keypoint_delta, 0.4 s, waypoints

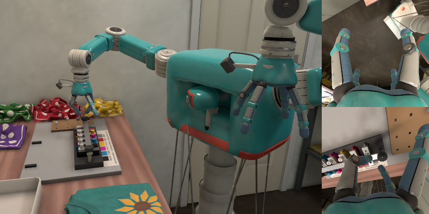R -304 370 1080, 0 100 0, 70 0 72, 22, tips 0 -18 123, 96 0 109, 0 18 123, -96 0 109. L 216 187 524, 0 100 -1, -64 1 77, 126, tips 0 73 123, 73 0 123, 0 -73 123, -73 0 123. Base. Camera 488, 1 30 95, 100 -3 0

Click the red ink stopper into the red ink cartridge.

R491500566492500526508500472t500501500i500500500m500499500r500500500 L500500500 B500500500
